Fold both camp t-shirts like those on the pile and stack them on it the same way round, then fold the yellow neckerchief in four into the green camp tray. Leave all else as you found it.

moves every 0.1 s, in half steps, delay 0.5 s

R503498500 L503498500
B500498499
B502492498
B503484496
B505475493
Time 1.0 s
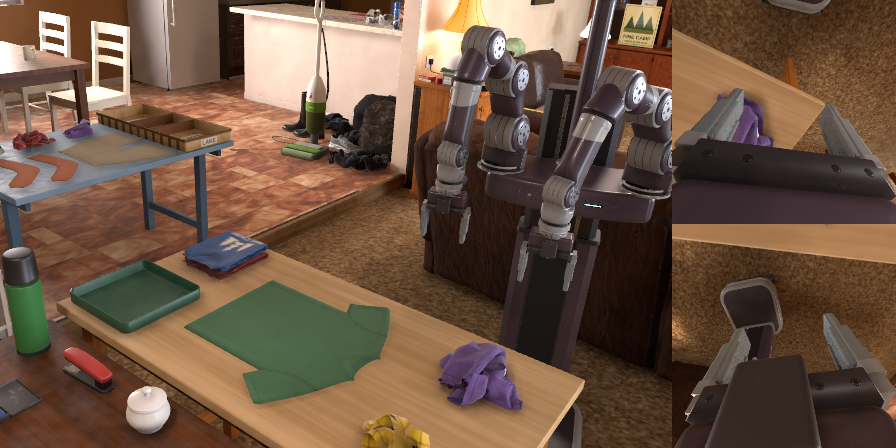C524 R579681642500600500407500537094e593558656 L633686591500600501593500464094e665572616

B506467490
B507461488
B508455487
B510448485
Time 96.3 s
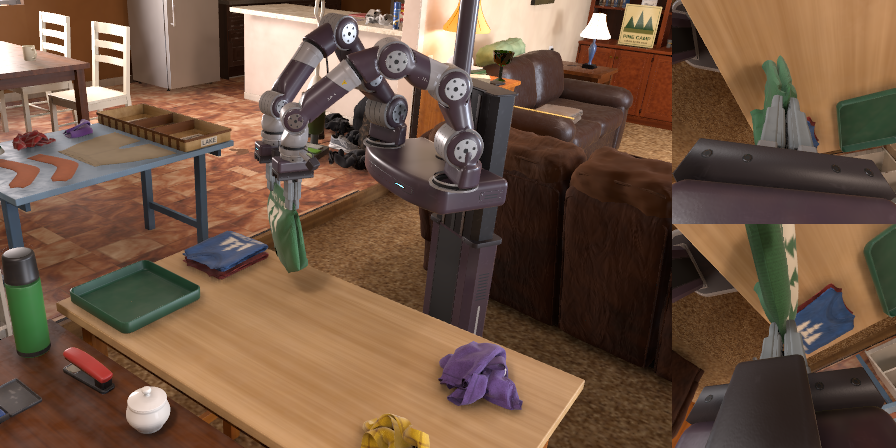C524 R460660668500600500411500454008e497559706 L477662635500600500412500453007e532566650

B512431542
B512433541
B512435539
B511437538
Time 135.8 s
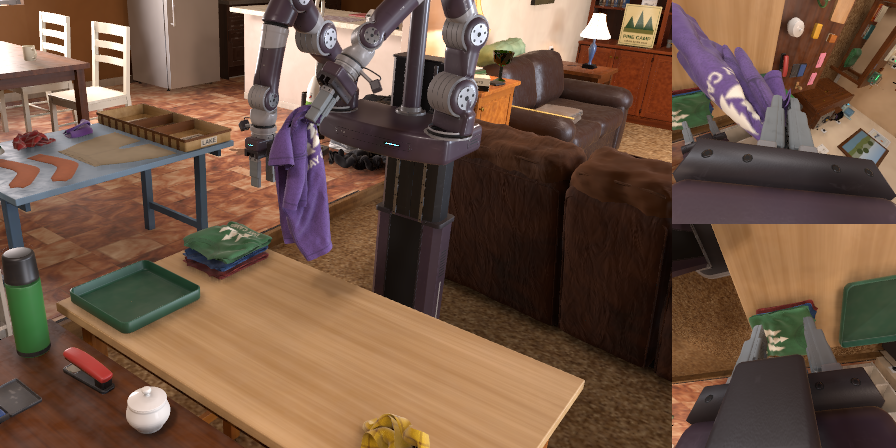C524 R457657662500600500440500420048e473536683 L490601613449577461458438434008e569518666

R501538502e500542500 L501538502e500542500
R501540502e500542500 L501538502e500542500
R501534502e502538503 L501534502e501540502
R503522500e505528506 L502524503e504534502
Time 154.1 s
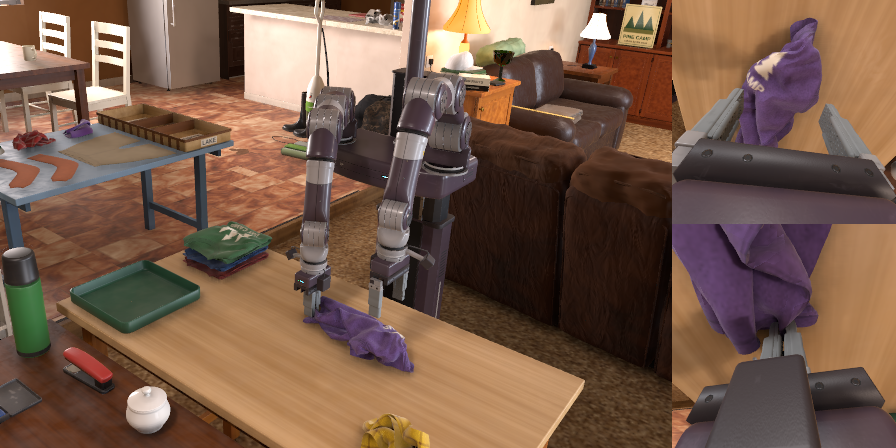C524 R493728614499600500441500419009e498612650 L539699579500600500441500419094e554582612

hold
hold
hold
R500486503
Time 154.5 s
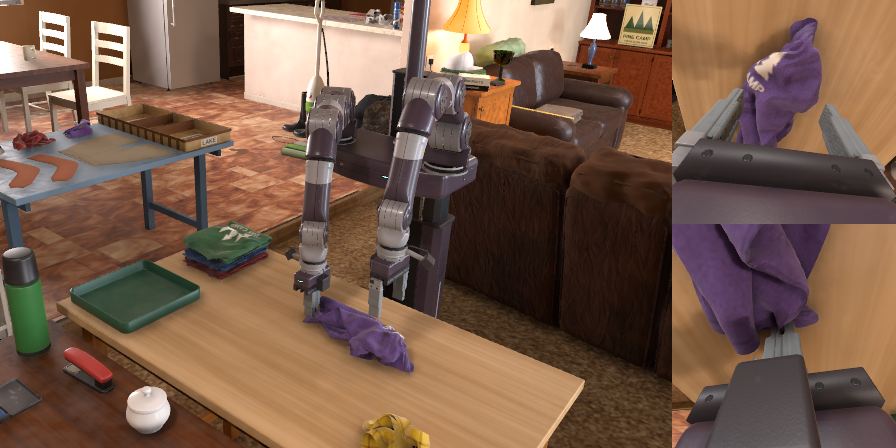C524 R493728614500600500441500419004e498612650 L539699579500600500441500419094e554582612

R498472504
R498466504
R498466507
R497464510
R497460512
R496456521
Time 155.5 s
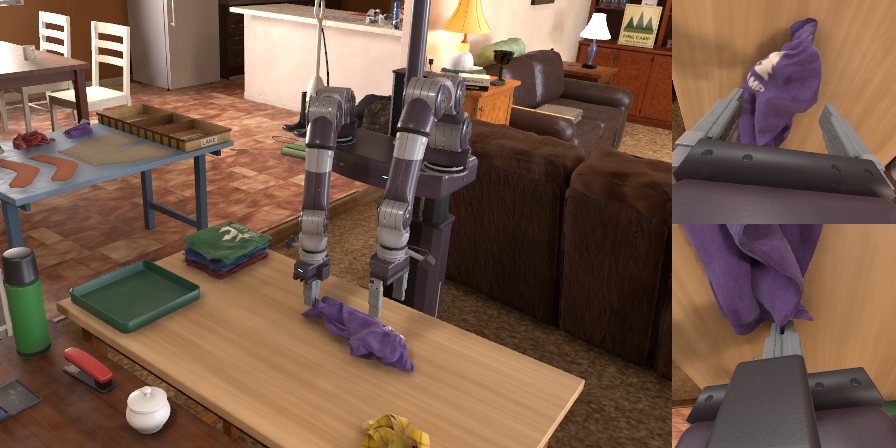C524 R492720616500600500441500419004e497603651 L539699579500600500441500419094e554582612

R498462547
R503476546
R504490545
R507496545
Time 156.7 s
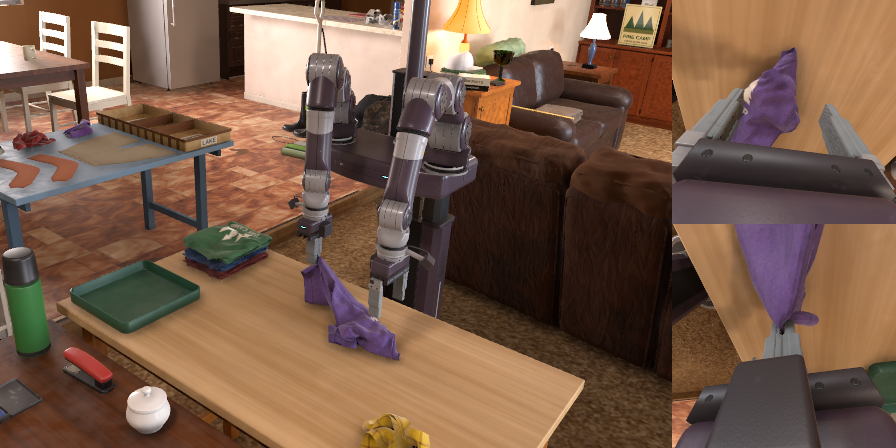C524 R493702640500600500441500419004e497579660 L539699579500600500441500419094e554582612

R505504514
hold
hold
hold
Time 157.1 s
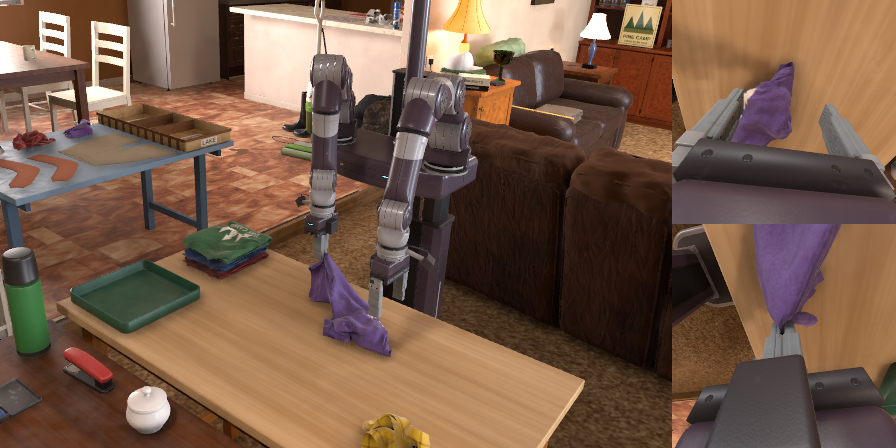C524 R498707653500600500441500419004e500581659 L539699579500600500441500419094e554582612

hold
R496470488 L505492506501498504500
R492442473 L509486508502496509500
R490432467 L509482511501496512500
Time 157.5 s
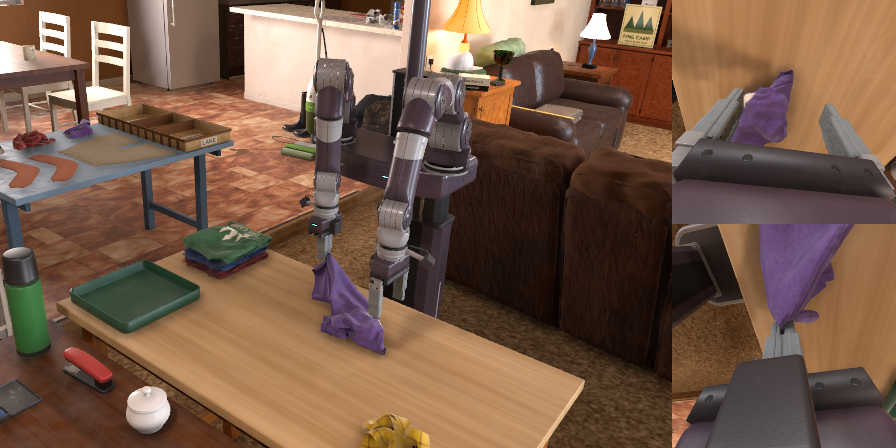C524 R500708656500600500441500419004e501582658 L539699579500600500441500419094e554582612

R490432467 L509482511501494512500
R488430469 L507484512503494510500
R488430469 L507484512503494510500
R487430470 L507484515503496510500
R486430473497502500500 L508484517504496512500
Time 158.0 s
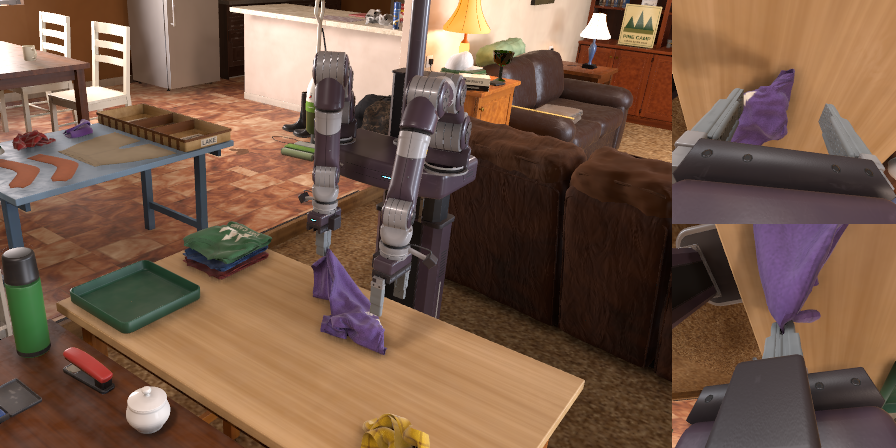C524 R499702653500600500441500419004e500576661 L540698579497600501442499418094e556581612

R486430473491502502500 L508484517505494514500
R487430470486500505500 L505484516507494515500
R487430470483500508500 L504482515505494516500
R487428470480500507500 L503482518505494516500
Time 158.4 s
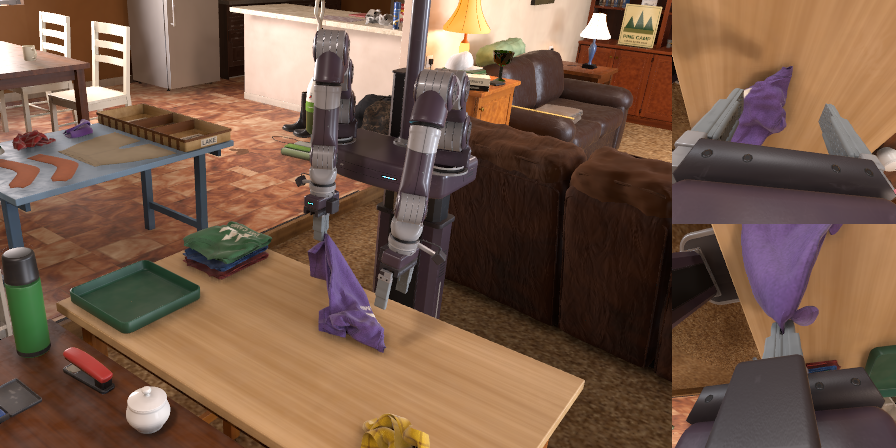C524 R497687646500600500441500419004e500564669 L541695581488599502446495416094e560577614

R485426471479500509500 L505482519506494518500
R484426472479500509500 L505482519506496518500
R485426474479500509500 L505484519506496518500
R483426475479500509500 L503486520506494518500
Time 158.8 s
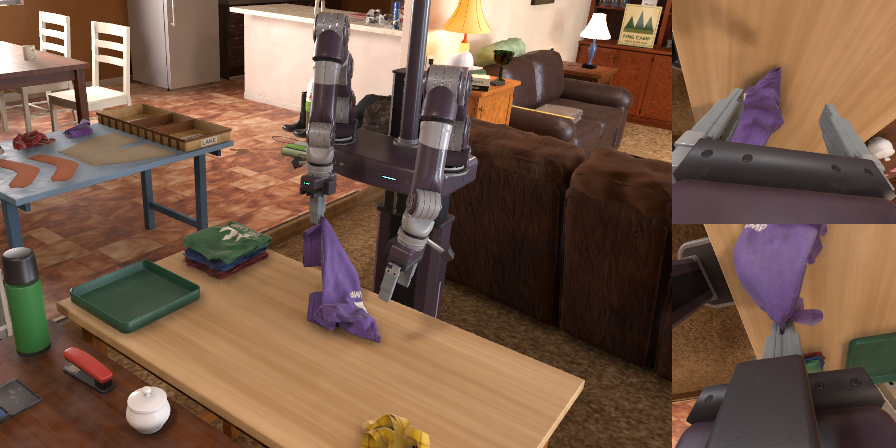C524 R494671639498600494441494420004e500555678 L543692584478597505450493414094e565575615

R483428478475500510500 L503486523509490518500
R479426479470500510500 L504486525512488519500
R475424481469498509500 L504486528513488520500
R473424485469498509500 L500488530513488520500
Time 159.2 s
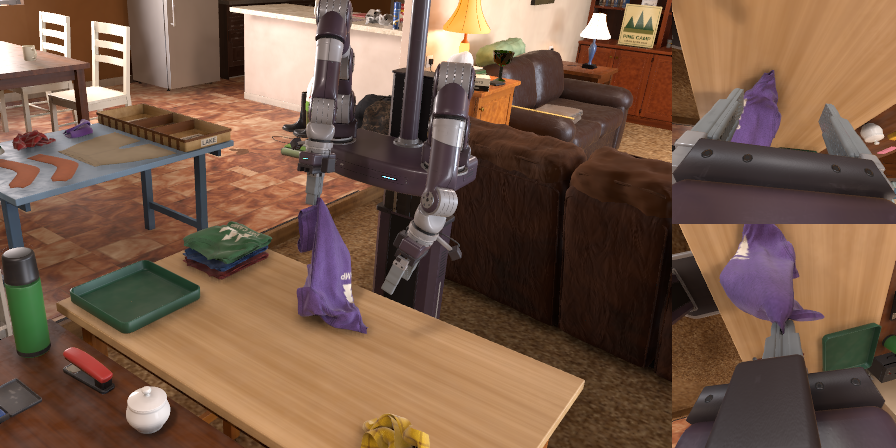C524 R491655632492597479441479422004e501547689 L544688588465594507455490411094e571573617

R471424489467500510500 L499488531513488520500
R472430494470500508500 L500488530510488520500
R482456496481500505500 L500494520507494512500
R493484500
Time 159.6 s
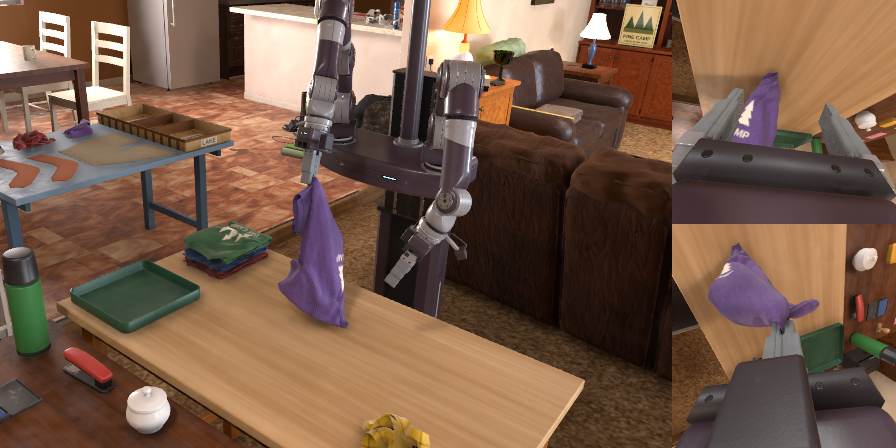C524 R486637626485590458444458429004e502540703 L545685593450586510464490407094e578574618

hold
L501498502
hold
hold
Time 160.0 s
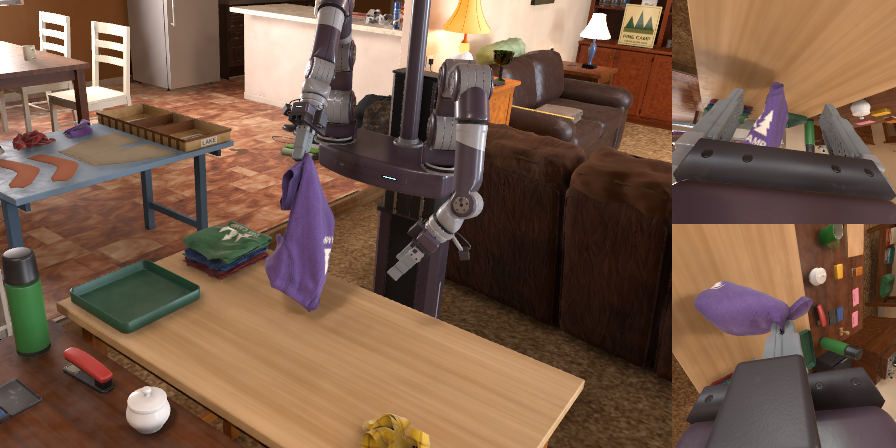C524 R481624623481578441447441439004e502538712 L545683598438578512473493404094e581575619

R499496506 L501498504
L501498504
R498498504 L501498504
hold
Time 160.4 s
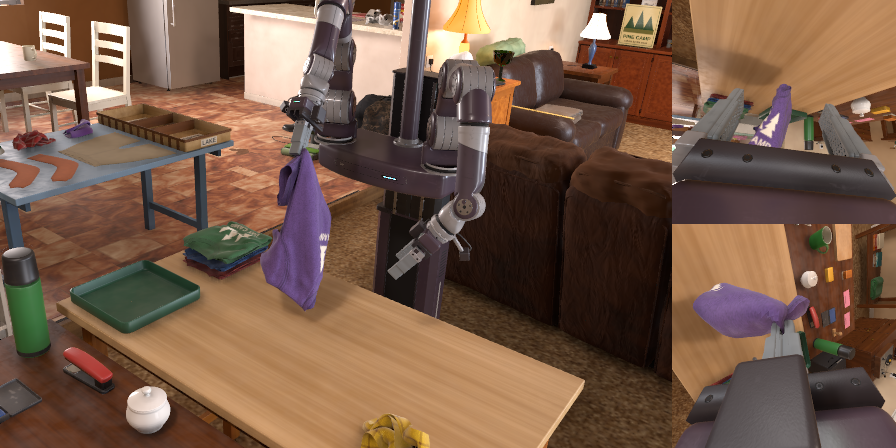C524 R480622623480577439448439441004e502538713 L545683599437576513474494404094e582575619

hold
hold
R500492503 L500496503
R500484503e500486500 L500486503e499486498
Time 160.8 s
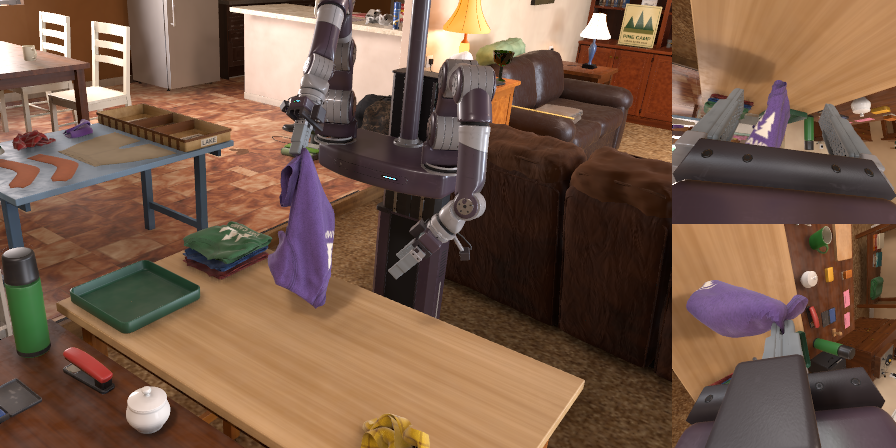C524 R480622623480576439448439441004e502538713 L545683599437576513474494404094e582575619

R499472506e499470498 L500472503e500472497
R499460506e499458498 L501460504e500460497
R500450503e501456502 L501450504e501452502
R500440503e502456509 L500442503e499446506
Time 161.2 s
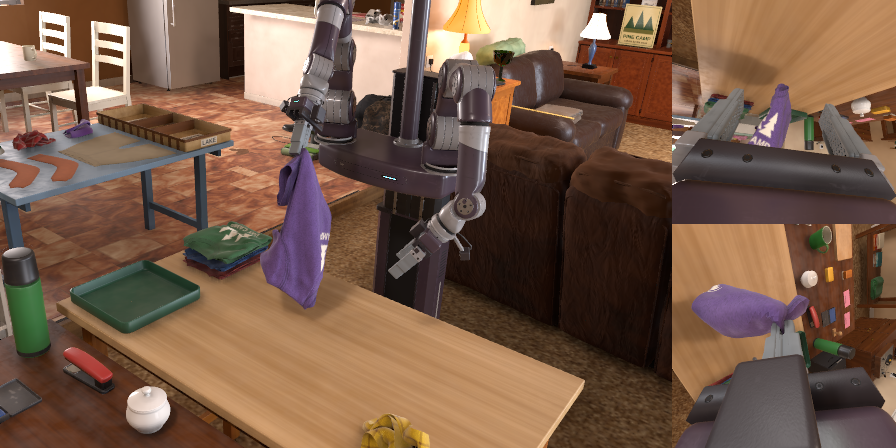C524 R480622623480577439448439441004e502538713 L545683599437576513474494404094e582575619

R499446506e502458506 L500448503e499452506
R499456506e500458500 L500456503e500458500
R500460503e500458497 L500458503e499458498
R498456501e500458500 L500454503e500456500
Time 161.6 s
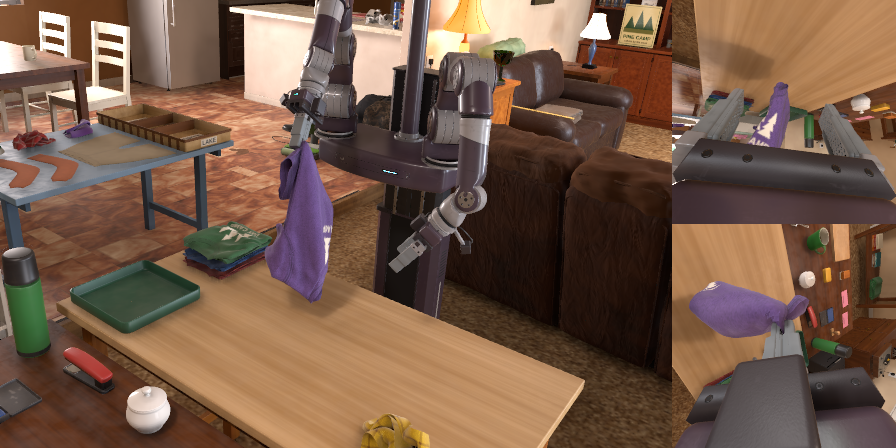C524 R480616623480577439448439441004e502532714 L545678599437576513474494404094e582569619

R500454503e500458500 L500454503e500456500
R501454504e500456500 L500456503e500458500
R501456504e500456500 L500456503e500458500
R498456504e500458500 L500454503e500456500
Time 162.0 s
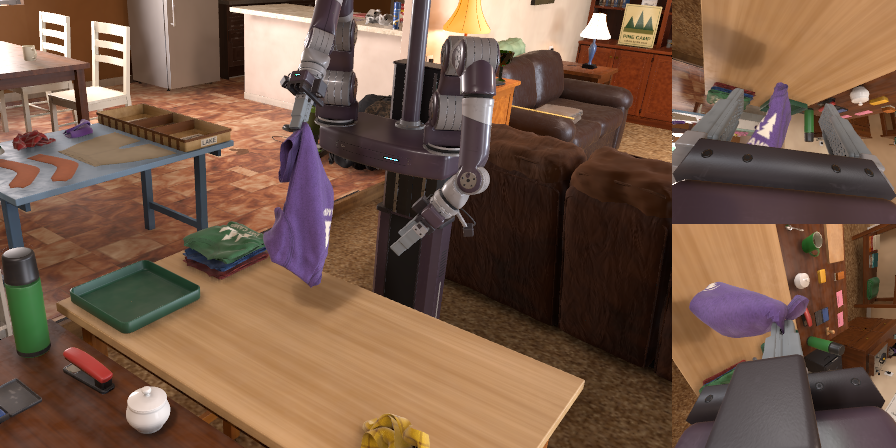C524 R480605623480577439448439441004e502522715 L545666599437576513474494404094e582559619

R498458504e500458500 L500458503e500458500
R500460503e500458497 L500462503e500462497
R500466503e500458493 L500468503e501466494
R500478503e498472494 L500478503e501478494
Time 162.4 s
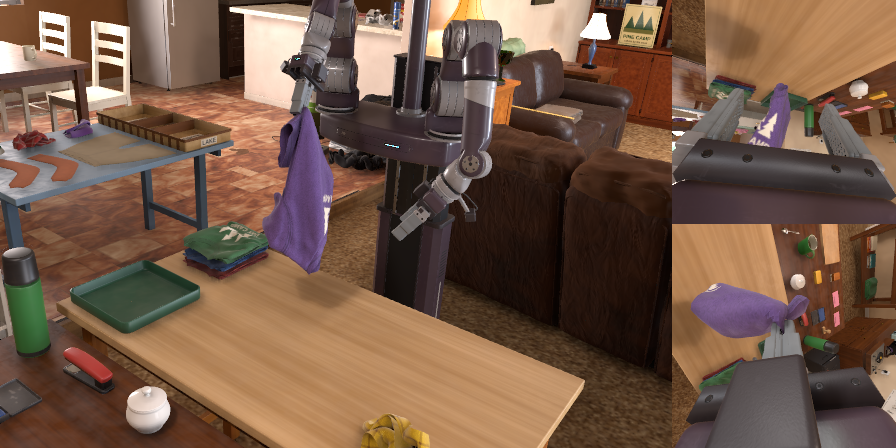C524 R480596623480577439448439441004e502513715 L545657599437576513474494404094e582549619

hold
hold
hold
hold
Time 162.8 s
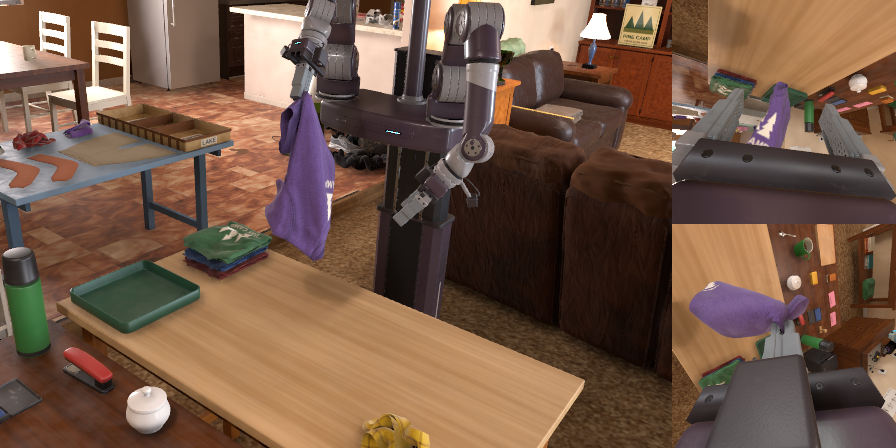C524 R480586623480577439448439441004e502501714 L545647599437576513474494404094e582538619

hold
hold
hold
hold
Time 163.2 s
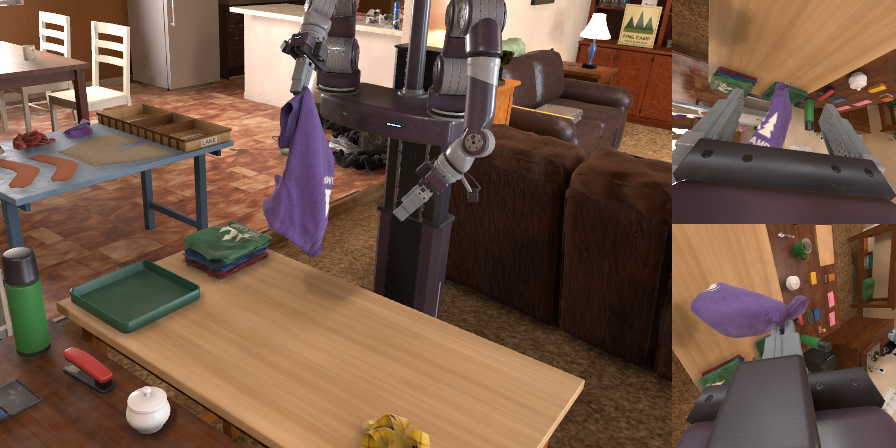C524 R480585623480577439448439440004e502500713 L545646599437576513474494404094e582538618

hold
hold
R499524506
R502552506500500500500
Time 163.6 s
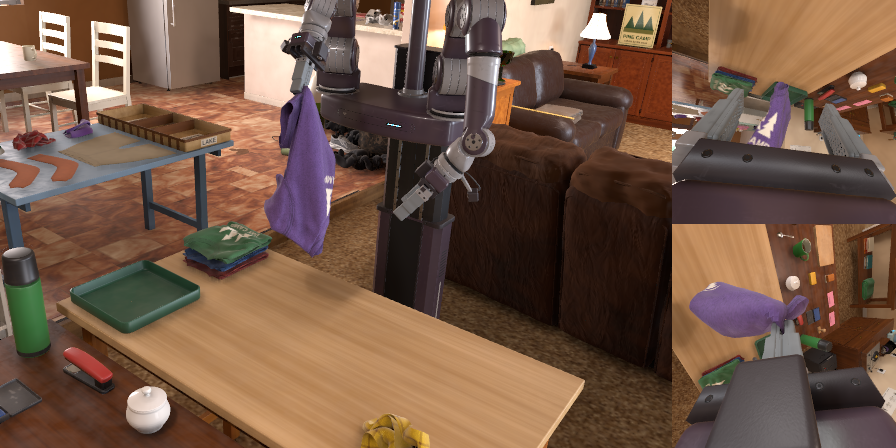C524 R480584623480577439448439441004e502500713 L545646599437576513474494404094e582537618

R502562506
R503564508500500500500e497540482
R503564510
R503568508
R499566506500500500500
R500546507
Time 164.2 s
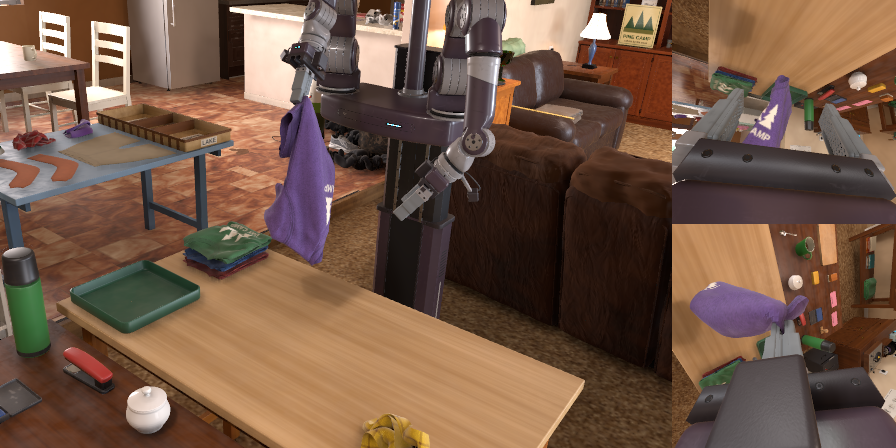C524 R480592623480577439448439441004e501502710 L545646599437576513474494404094e582537618

R501502504
R500466503
R500456503
R500456503
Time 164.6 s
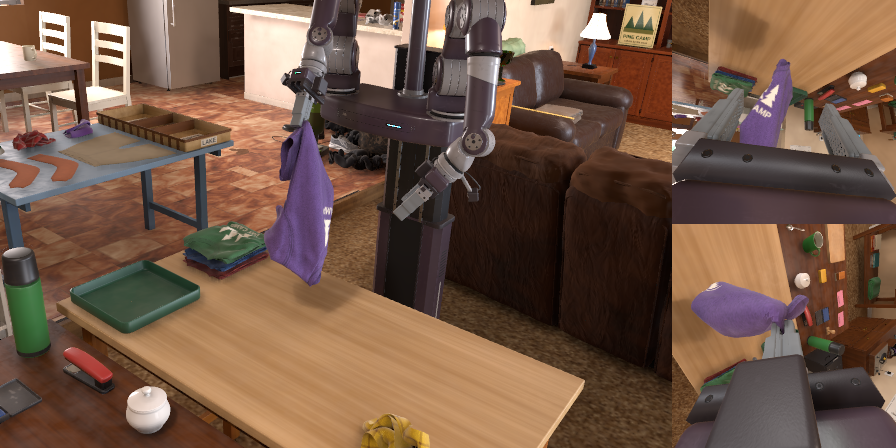C524 R480608623479576439448439441004e501516707 L545645599437576513474494404094e582537619

R500456503
R498456501
R500454500
R500454500
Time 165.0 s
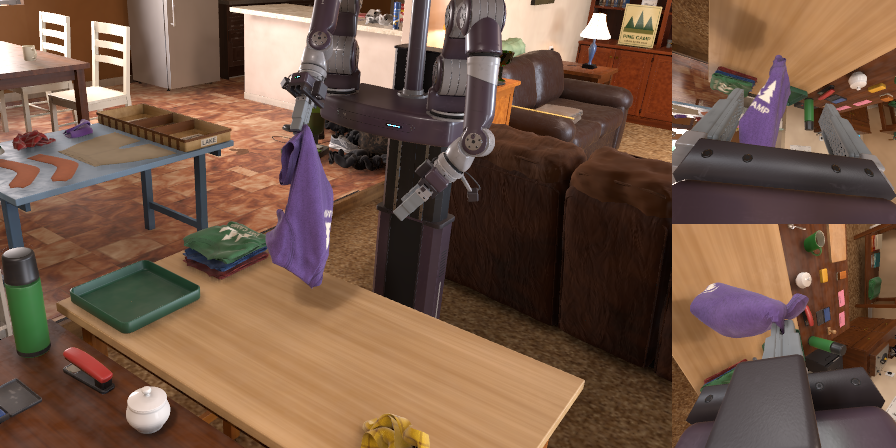C524 R480606623479576439448438441004e501516708 L545646599437576513474494404094e582537619

R497454500497500500500
R494454499
R496452501498500501500e504490522
R498474501
